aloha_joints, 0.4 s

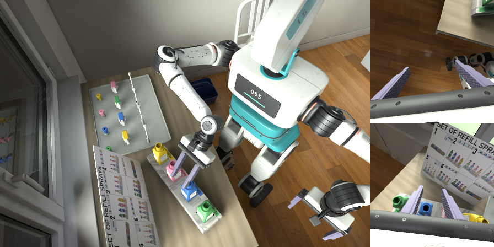R joints 111 13 -104 103 -111 76 -87, 539 5 268, 61 3 -79, 4 -100 0, 52. L joints 120 94 -101 126 -80 106 -147, 300 410 253, 0 0 -100, 0 -100 0, 128. Torso joints 345. Base. Camera 743 298 1168, -36 -43 -83, -75 66 -2
[2.090, 1.644, -1.763, 2.198, -1.403, 1.854, -2.559, 1.00, 1.931, 0.230, -1.813, 1.798, -1.934, 1.321, -1.527, 0.40, 0.345, 0.000, 0.000, 0.000]

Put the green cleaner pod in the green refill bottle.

[2.090, 1.643, -1.763, 2.198, -1.404, 1.855, -2.558, 1.00, 1.949, 0.487, -1.826, 1.823, -1.858, 1.300, -1.717, 0.40, 0.345, 0.000, 0.000, 0.001]
